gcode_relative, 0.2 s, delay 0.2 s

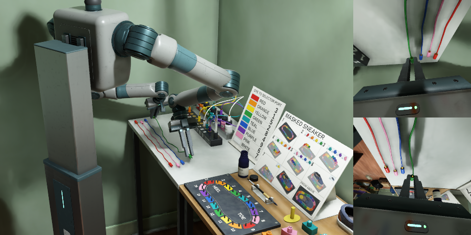R 366 -230 864, -28 -53 -80, 85 -52 4, 13. L 592 218 864, 29 53 -80, -91 40 -6, 12. Base. Camera -1036 -1378 1813, 69 61 -39, 66 -75 -1

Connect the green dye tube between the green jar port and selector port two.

T1 G91 G1 X18.4 Y11.5 Z18.8 A5.2 B-8.2 C-5.8 S0.5
T2 G91 G1 X9.1 Y-6.9 Z17.8 A-9.4 B-2.4 C5.7 S0.5
